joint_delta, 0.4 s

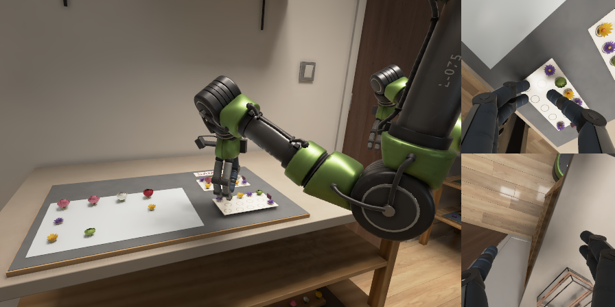R joints -5 16 106 -38 -103 -125, 559 -247 124, -1 0 -100, -42 91 0, 123, tips 0 -71 145, 12 70 146, -12 70 146. L joints 36 1 115 40 -102 116, 432 389 66, -1 -1 -100, 75 -66 0, 25, tips 0 21 145, 12 -21 147, -12 -21 147. Torso joints 627. Base. Camera -140 607 337, 90 -35 -28, -35 -94 4

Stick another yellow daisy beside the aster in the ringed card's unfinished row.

R500500500500500500501t500500500i500501500m500501500 L546553439445592600500t500500500i500501499m500500500 B500500500
